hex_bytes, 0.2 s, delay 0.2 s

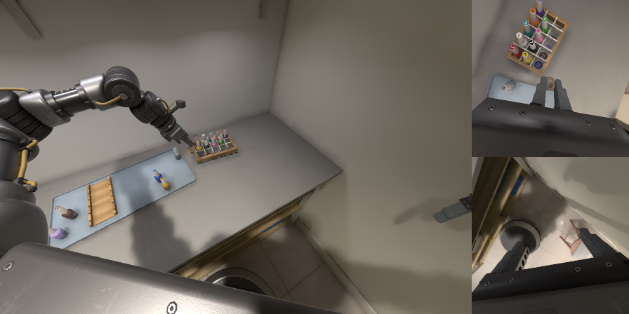R 565 386 140, 0 100 0, 98 0 -18, 110. L -191 437 481, 34 90 27, 62 -1 -78, 15. Base. Head 10 48. Camera 614, 0 74 67, 100 0 0

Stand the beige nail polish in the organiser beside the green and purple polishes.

800800800800800800000A137D18CB85C803742FEE800800800800800
